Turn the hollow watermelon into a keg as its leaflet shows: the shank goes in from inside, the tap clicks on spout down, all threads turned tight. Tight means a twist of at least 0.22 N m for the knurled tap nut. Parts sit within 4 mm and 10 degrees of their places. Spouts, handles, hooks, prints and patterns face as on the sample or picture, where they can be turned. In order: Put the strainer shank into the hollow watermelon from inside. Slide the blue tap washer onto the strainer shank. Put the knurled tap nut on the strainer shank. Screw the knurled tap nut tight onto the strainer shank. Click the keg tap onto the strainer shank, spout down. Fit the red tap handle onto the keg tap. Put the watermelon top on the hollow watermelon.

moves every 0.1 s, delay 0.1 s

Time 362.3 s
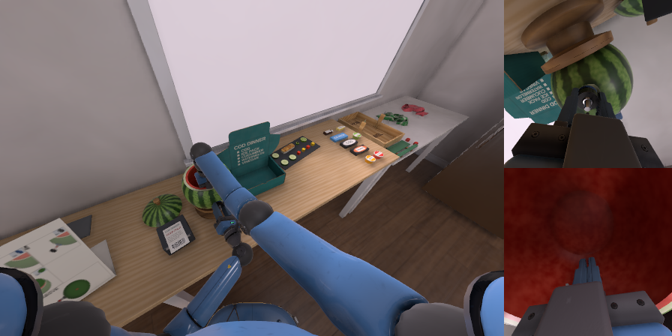C546 R458662365503600493587500549005e506609306 L465663351451500587435434463035e444659238

L500500500483500531500
L500500500490500518500
L500500499498500504500
L501499499507500488500
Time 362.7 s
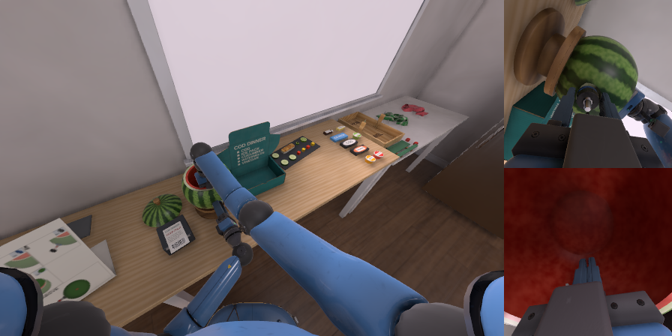C546 R458662365503600493587500549005e506609306 L465663351451500587473405485047e444659238

L501499500514500475500
L500500500520500465500
L500500500524500458500
L500500499526500455500
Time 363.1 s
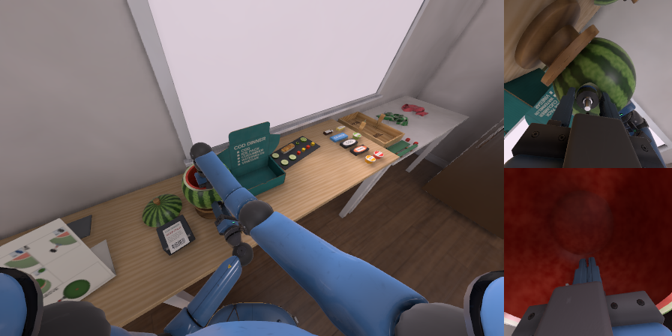C546 R458662365503600493587500549005e506609306 L465663351451500587450418472047e444659238

L500499499526500455500
L500500500525500455500
L500500500526500455500
L500499499526500455500
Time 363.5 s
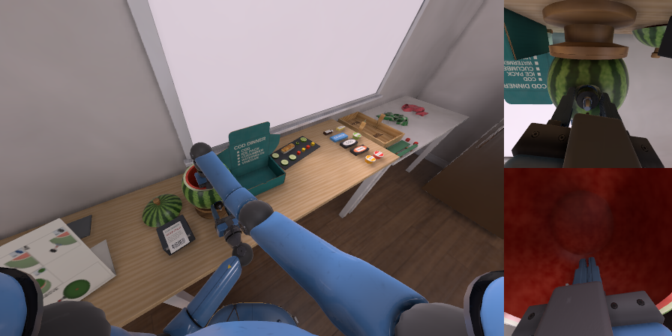C546 R458662365503600493587500549005e506609306 L465663351451500587413494451047e444659238

L501499499525500455500
L501500500525500455500
L500500500526500455500
L500500500526500455500
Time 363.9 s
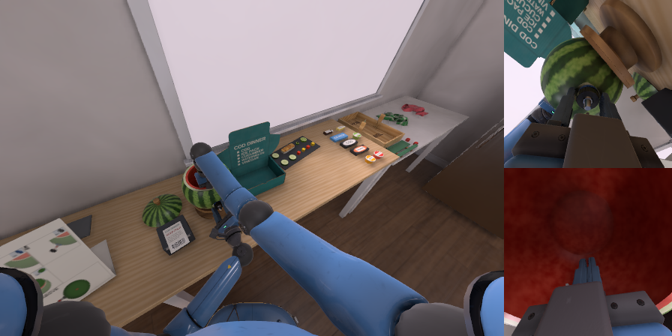C546 R458662365503600493587500549005e506609306 L466663351451500587435567463047e444659238

L500500499525500455500
L500499499525500455500
L500499500526499455500
L500500500526499455500
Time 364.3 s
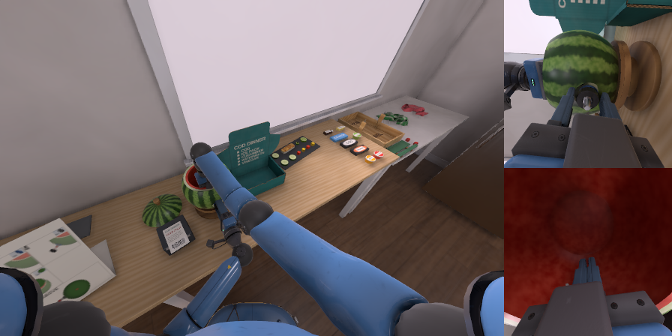C546 R458662365503600493587500549005e506609306 L465663351451500587497600498047e444659237

L501500500526500455500
L500500499526500455500
L500499499525500455500
L500499499525501455500
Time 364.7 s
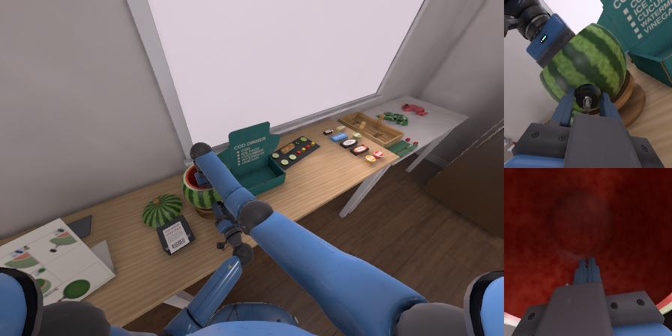C546 R458662365503600493587500549005e505609306 L465663351450500587560572534047e444659238

L500500500526500455500
L500500500526500455500
L501500500526500455500
L500500499526500455500
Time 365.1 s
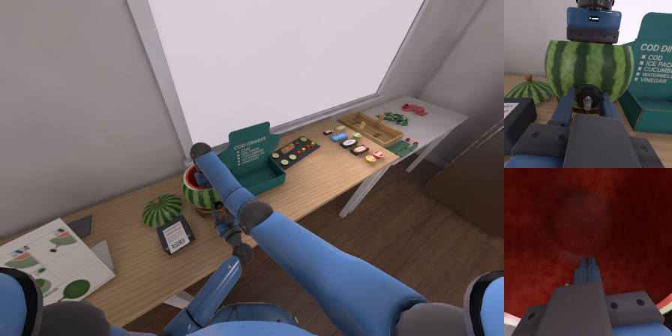C546 R458662365503600493587500549005e506609306 L465663351451500587587502549047e444659238

L500499499525500456482
L500499500522500462500
L500500500517500470500
L500500500510500483500
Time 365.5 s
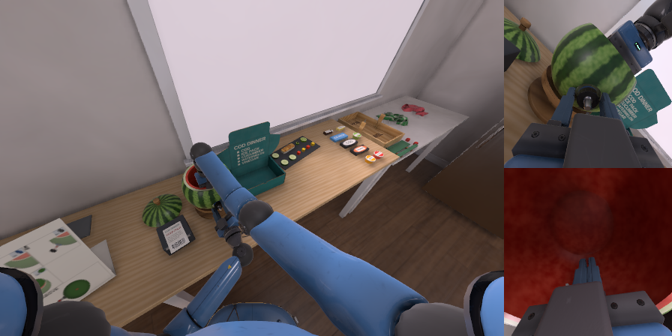C546 R458662365503600493587500549005e506609306 L465663351451500587569439539047e444659238

hold
L500500499500500499500
hold
hold
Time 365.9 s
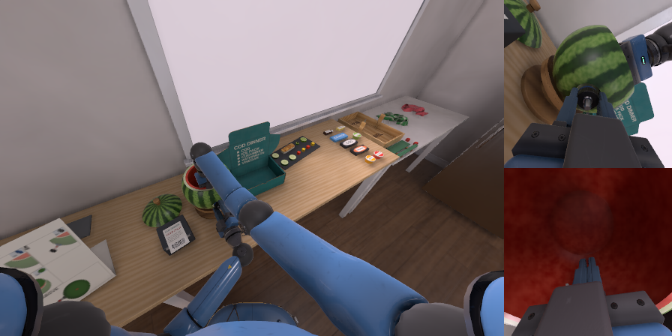C546 R458662365503600493587500549005e505609306 L465663351451500587553421530037e444659238

hold
hold
L500500500493500513500
L500500500485500526500
L500500500479500536500
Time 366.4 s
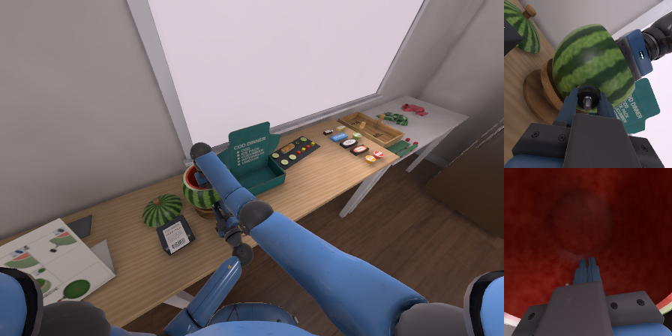C546 R458662365503600493587500549005e505609306 L465663351451500587563432536037e444659238

L500500500476500542500
L500500500475500544500
L500500500474500545500
L500500500474500545500
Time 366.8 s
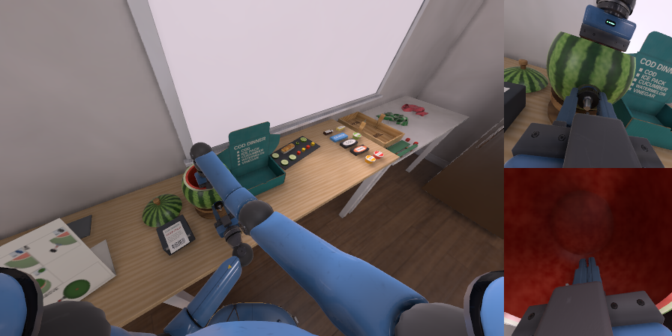C546 R458662365503600493587500549005e506609306 L465663351451500587587498549037e444659238

L500500500474500544500
L500500500474500545500
L500500500474500545500
L500500500474500545500
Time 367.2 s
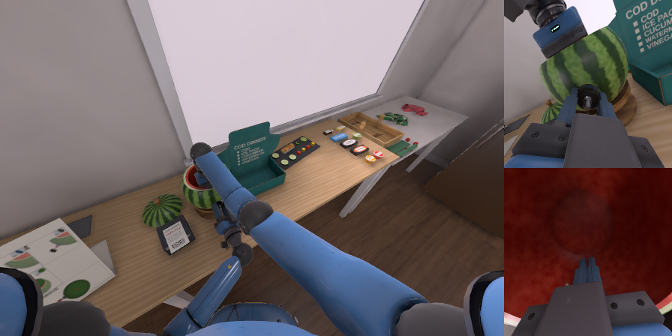C546 R458662365503600493587500549005e506609306 L465663351451500587562570535037e444659238

L500500500474500545500
L500500500474500545500
L500500500474500545500
L500500500474500545500
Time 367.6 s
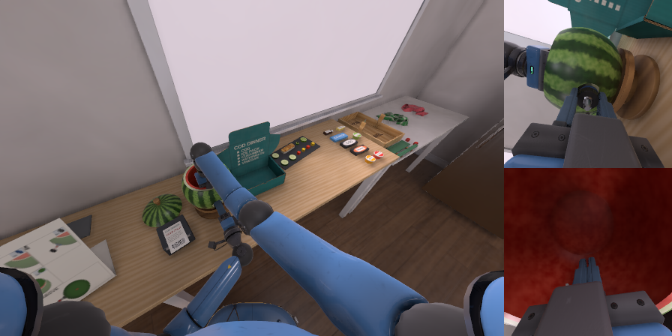C546 R458662365503600493587500549005e506609306 L465663351451500587500600500037e444659238

L500500500474500545500
L500500500474500545500
L500500499474500545500
L500500499474500545500
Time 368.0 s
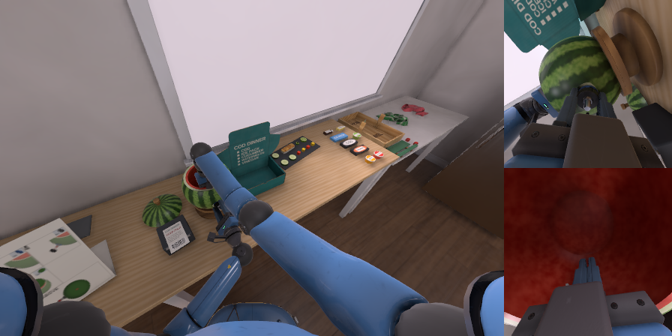C546 R458662365503600493587500549005e506609306 L465663351451500587437570465037e444659238

L500500499474500545500
L500500500475500545500
L500500500475500545500
L500500500474499545500
